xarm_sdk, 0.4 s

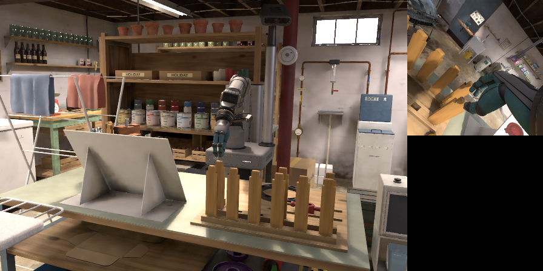R 696 155 215, 18 0 -98, 98 0 18, 22, tips 13 22 105, 20 57 105, 5 57 105. Base. Camera 1742 509 461, -92 -36 -17, -37 93 1
arm.set_servo_cartesian([695.7, 155.4, 215.3, 169.8, 0.0, 90.0])
arm.set_gripper_position(236)
arm.move_thumb(12.6, 21.8, 104.6)
arm.move_index(19.7, 56.7, 105.2)
arm.move_middle(5.4, 56.8, 104.8)
base.move(0.0, 0.0, 0.0)

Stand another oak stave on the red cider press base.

arm.set_servo_cartesian([698.1, 153.1, 185.2, 169.9, 0.1, 89.2])
arm.set_gripper_position(121)
arm.move_thumb(12.6, 27.8, 104.6)
arm.move_index(19.7, 51.2, 105.2)
arm.move_middle(5.4, 52.8, 104.8)
base.move(0.0, -0.2, 0.0)
